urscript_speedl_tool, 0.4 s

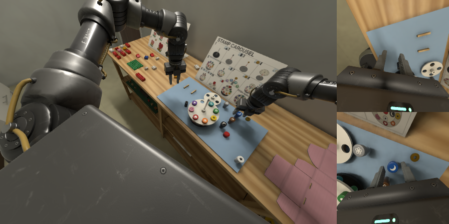R 410 542 354, 6 98 19, 95 0 -30, 45. L 36 463 535, 0 100 0, 98 0 21, 34. Camera 598, 0 83 56, 100 0 0

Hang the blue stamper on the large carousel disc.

speedl(in_tool([0.000, -0.001, 0.002, 0.00, 0.00, 0.00]), a=5) # right
rq_move(195) # right
speedl(in_tool([0.000, 0.000, 0.000, 0.00, 0.00, 0.00]), a=5) # left
rq_move(177) # left
